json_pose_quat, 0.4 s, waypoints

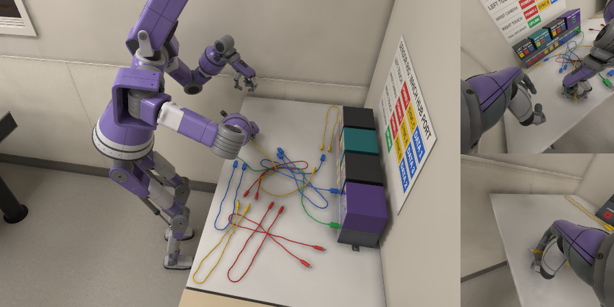R 410 36 2, -17 28 -94, 87 50 0, 0, tips 18 36 106, 19 56 107, 7 44 63, -10 43 56. L 421 153 169, -2 -17 -98, -89 45 -6, 14, tips 17 -26 107, 17 -68 108, 6 -43 74, -10 -40 66. Base. Camera 304 -1154 1041, 2 72 -69, 100 -6 -3
{"right": {"position": [0.410, 0.036, 0.002], "rotation": [0.146, -0.495, -0.852, -0.082], "gripper": 0.000, "thumb": [0.018, 0.036, 0.106], "index": [0.019, 0.056, 0.107], "middle": [0.007, 0.044, 0.063], "ring": [-0.010, 0.043, 0.056]}, "left": {"position": [0.421, 0.153, 0.169], "rotation": [0.052, 0.520, -0.850, 0.070], "gripper": 0.014, "thumb": [0.017, -0.026, 0.107], "index": [0.017, -0.068, 0.108], "middle": [0.006, -0.043, 0.074], "ring": [-0.010, -0.040, 0.066]}, "base": [0.000, 0.000, 0.000]}

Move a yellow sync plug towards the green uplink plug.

{"right": {"position": [0.411, 0.036, -0.001], "rotation": [0.145, -0.496, -0.852, -0.083], "thumb": [0.021, 0.057, 0.092], "index": [0.024, 0.036, 0.093], "ring": [-0.010, 0.042, 0.056]}, "left": {"thumb": [0.017, -0.026, 0.106], "middle": [0.006, -0.044, 0.074], "ring": [-0.010, -0.040, 0.065]}}
